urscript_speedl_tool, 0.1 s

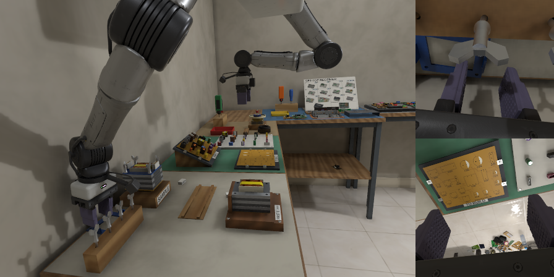R 153 125 1125, 0 100 0, 30 0 95, 94. L -298 323 564, -11 99 4, -36 0 -93, 40. Base. Camera 379, -2 25 97, 100 7 0

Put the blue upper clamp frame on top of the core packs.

speedl(in_tool([0.000, 0.000, 0.000, 0.00, 0.00, 0.00]), a=5) # right
rq_move(0) # right
speedl(in_tool([0.010, 0.000, 0.070, 0.00, 0.00, 0.00]), a=5) # left
rq_move(206) # left
set_base([0.000, 0.000, 0.00])
